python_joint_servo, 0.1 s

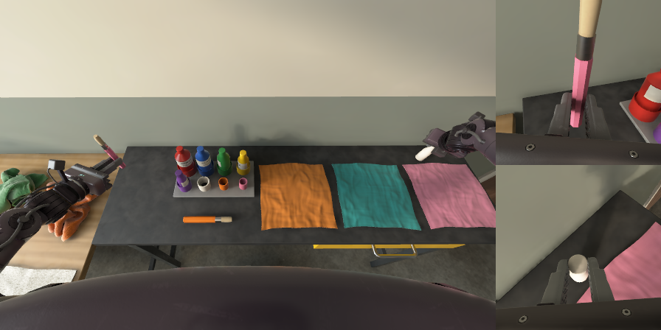R joints 57 57 -78 37 -30 -10 106, 605 -680 940, 48 -39 -79, -64 -77 -1, 22. L joints -32 50 15 96 -19 16 -138, 504 421 995, 88 -32 -34, -34 -94 0, 15. Torso joints 871. Base. Head 0 57. Camera 124 -1 1568, 54 0 -84, 0 -100 0
right.servo_j([1.002, 0.988, -1.355, 0.648, -0.529, -0.172, 1.854])
right.gripper.move(0.022)
left.servo_j([-0.553, 0.871, 0.253, 1.671, -0.323, 0.272, -2.404])
left.gripper.move(0.015)
torso.move(0.871)
base.move(0.000, 0.000, 0.000)
head.move(0.000, 1.002)

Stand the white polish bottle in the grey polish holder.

right.servo_j([1.038, 1.041, -1.405, 0.731, -0.547, -0.185, 1.901])
right.gripper.move(0.016)
left.servo_j([-0.552, 0.870, 0.251, 1.668, -0.322, 0.274, -2.407])
left.gripper.move(0.009)
torso.move(0.873)
head.move(0.001, 1.001)
